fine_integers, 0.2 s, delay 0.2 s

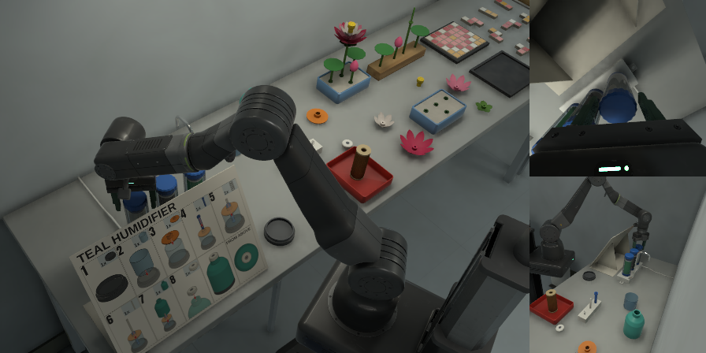R 636 110 157, 0 0 -100, 78 62 0, 72. Base. Camera -10 719 1251, 29 -59 -75, -86 -51 6
63600,10998,15734,13667,28259,-2,7241,0,0,0

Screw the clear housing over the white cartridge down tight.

63635,10971,15698,214,31405,2,7241,1,1,0
